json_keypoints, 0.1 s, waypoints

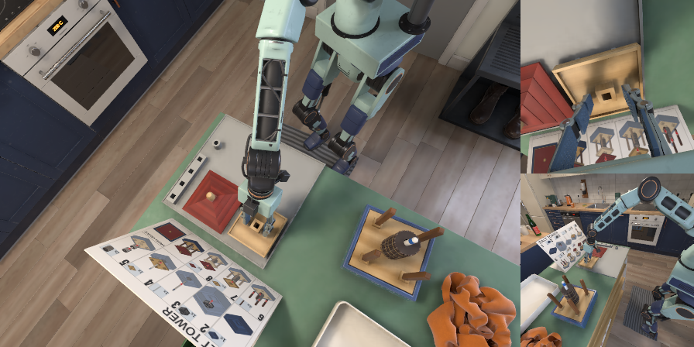R 668 275 56, 32 11 -94, -33 95 0, 56. Base. Camera 679 473 879, -13 -35 -93, -78 62 -13
{"arm": {"points": [629.2, 261.9, 169.2, 680.1, 239.2, 56.4, 655.3, 311.2, 56.3]}, "base": [0.0, 0.0, 0.000]}

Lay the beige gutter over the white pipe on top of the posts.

{"arm": {"points": [629.3, 261.8, 169.7, 671.1, 265.6, 56.8, 664.7, 284.5, 56.8]}, "base": [0.0, 0.2, 0.000]}
